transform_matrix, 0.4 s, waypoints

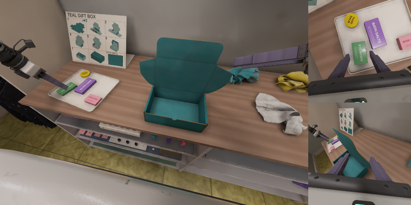R 512 -199 263, 42 73 -54, 62 -67 -42, 74. L 483 600 54, 32 -11 -94, -33 -94 0, 72. Base. Head 11 52. Camera 144 15 463, 61 12 -78, 20 -98 0
right matrix: 0.664 0.618 0.421 0.512 0.158 -0.666 0.729 -0.199 0.731 -0.417 -0.540 0.263; gripper: 0.074
left matrix: 0.888 -0.333 0.316 0.483 -0.314 -0.943 -0.110 0.600 0.335 -0.001 -0.942 0.054; gripper: 0.072
base: 0.000 0.000 0.000
head: 0.200 0.902

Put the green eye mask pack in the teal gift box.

right matrix: 0.664 0.618 0.421 0.512 0.159 -0.666 0.729 -0.199 0.731 -0.417 -0.540 0.263
left matrix: 0.888 -0.331 0.319 0.481 -0.312 -0.944 -0.111 0.601 0.338 -0.001 -0.941 0.022
head: 0.203 0.899
